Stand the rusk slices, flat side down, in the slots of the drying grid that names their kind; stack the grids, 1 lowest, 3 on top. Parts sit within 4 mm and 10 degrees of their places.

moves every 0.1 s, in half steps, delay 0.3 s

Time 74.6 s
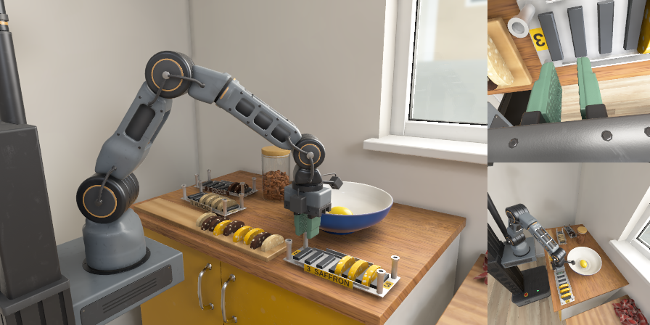C514 R536599461501600500575499434019e464505462

R414500569
R414502569
R414502569
R414500569
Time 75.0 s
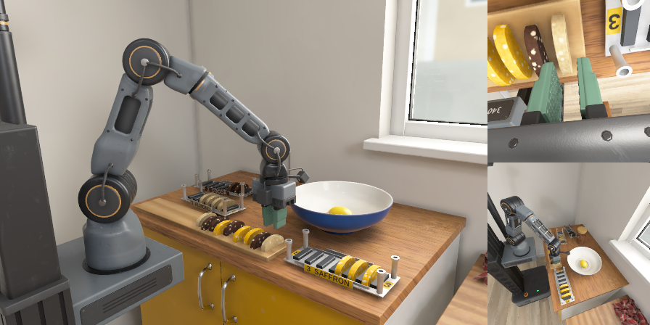C514 R517599475501600500575499434019e451498467

R414500569
R414500571
R414500569
R414502569500498502500
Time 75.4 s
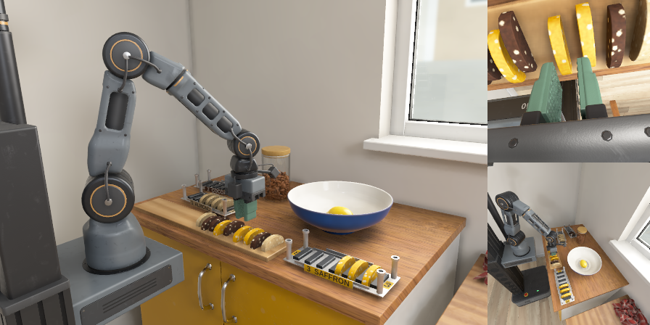C514 R499599490501600500575499434019e439495469

R416504569
R428506561
R440508548
R459510533
